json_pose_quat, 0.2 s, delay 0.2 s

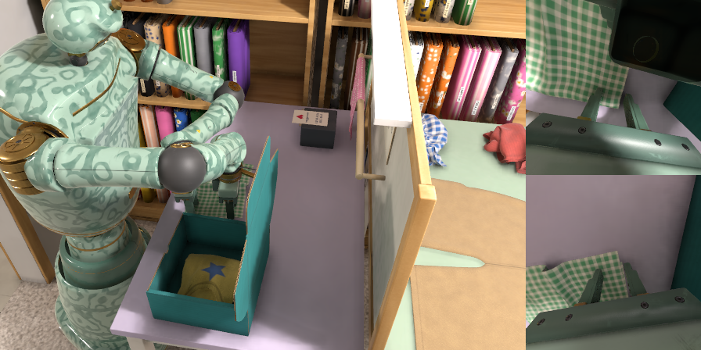R 432 9 22, 0 -1 -100, 11 -99 1, 38. L 325 -4 22, 7 1 -100, 11 -99 0, 38. Base. Camera 663 -865 944, -12 74 -66, 99 16 0
{"right": {"position": [0.432, 0.009, 0.022], "rotation": [0.006, 0.999, 0.054, 0.001], "gripper": 0.038}, "left": {"position": [0.325, -0.004, 0.022], "rotation": [0.001, -0.998, -0.056, -0.035], "gripper": 0.038}, "base": [0.000, 0.000, 0.000]}

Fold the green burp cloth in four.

{"right": {"position": [0.433, 0.009, 0.018]}, "left": {"position": [0.326, -0.004, 0.017]}}
